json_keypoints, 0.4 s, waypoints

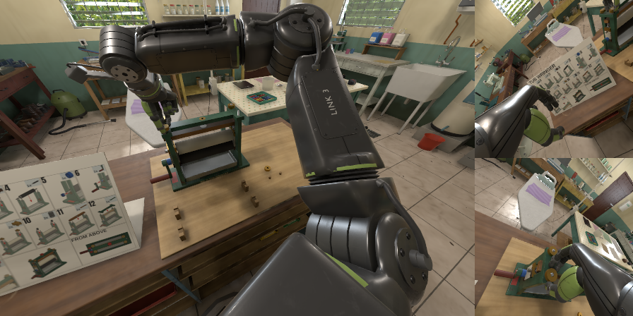R 546 -159 279, -1 0 -100, 85 -53 0, 28, tips 13 25 124, 24 69 125, 6 68 125, -10 43 56, -22 42 51. L 352 330 340, 0 0 -100, -97 26 0, 40, tips 14 -20 124, 24 -74 126, 7 -75 125, -10 -40 66, -22 -40 59. Base. Head -41 42. Camera 85 -53 527, 56 -49 -67, -65 -76 0
{"right": {"points": [546.6, -158.2, 399.5, 525.5, -145.7, 279.6, 566.2, -171.4, 279.4], "thumb": [12.8, 25.2, 123.6], "index": [23.8, 69.1, 125.2], "middle": [5.6, 67.5, 124.7], "ring": [-9.7, 43.3, 55.9], "little": [-21.7, 41.6, 51.3]}, "left": {"points": [351.9, 331.1, 460.0, 322.7, 338.1, 340.1, 380.4, 322.8, 340.0], "thumb": [14.4, -19.6, 123.9], "index": [23.7, -74.0, 125.5], "middle": [6.6, -74.7, 125.1], "ring": [-9.8, -40.3, 65.6], "little": [-21.6, -39.6, 59.2]}, "base": [0.0, 0.0, 0.000], "head": [-0.713, 0.733]}

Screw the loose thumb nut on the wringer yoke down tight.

{"right": {"points": [547.2, -160.1, 400.6, 522.0, -168.2, 280.8, 570.4, -152.3, 280.4], "thumb": [14.4, 23.9, 123.6], "index": [23.7, 69.4, 125.2], "middle": [6.6, 69.2, 124.7], "ring": [-9.6, 40.1, 61.8], "little": [-20.9, 38.8, 56.9]}, "left": {"points": [353.0, 331.2, 459.7, 323.6, 338.3, 339.8, 381.5, 323.0, 339.6], "thumb": [14.5, -19.4, 123.9], "index": [23.7, -73.7, 125.5], "ring": [-9.8, -40.2, 65.4], "little": [-21.3, -39.5, 58.6]}, "base": [-0.2, 0.1, 0.000]}
